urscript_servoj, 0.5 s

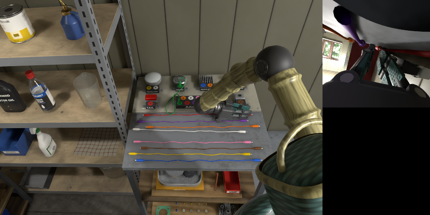R joints 124 -8 19 94 -65 -95 -22, 718 -204 849, -15 -94 -31, 99 -15 0, 19. Torso joints 510. Base. Camera -71 274 1845, 68 -5 -73, -17 -98 -9
servoj([2.1574, -0.1337, 0.3268, 1.6493, -1.1318, -1.6550, -0.3857])
rq_move(211)
set_torso([0.510])
set_base([0.000, 0.000, 0.0000])

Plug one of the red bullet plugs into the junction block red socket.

servoj([2.1557, -0.1341, 0.3259, 1.6484, -1.1320, -1.6540, -0.3854])
rq_move(255)
set_base([0.000, 0.000, 0.0002])
